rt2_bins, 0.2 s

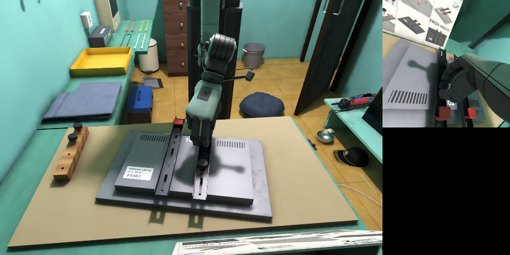R 568 70 109, -1 -1 -100, 96 -29 -1, 29, tips 19 32 149, 30 80 150, 8 80 150, -14 52 67. Base. Camera 1128 142 595, -76 -16 -62, -20 98 -1

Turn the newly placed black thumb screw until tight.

0 128 128 128 129 127 180 187 128 128 128 128 127 128 128 128 128 128 126 133 128 128 128
